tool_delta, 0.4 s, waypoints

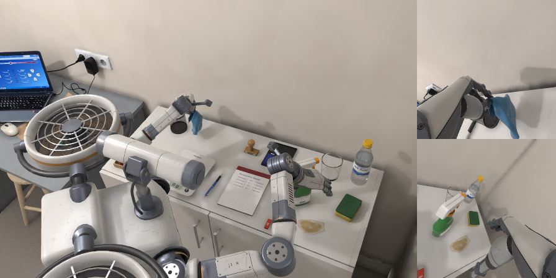R 214 1070 807, 0 100 0, 96 0 29, 96, tips 15 -12 123, 21 106 124, 4 106 125, -13 107 122, -28 104 102. L -190 1158 1353, -1 97 24, 2 24 -97, 0, tips 18 -50 120, 26 -58 126, 4 -44 120, -10 -43 56, -22 -42 51. Camera 1303, -7 70 71, 100 10 0

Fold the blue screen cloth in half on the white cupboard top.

L495496503500500500500t501480487i493521491m501504497r500500500l501500500
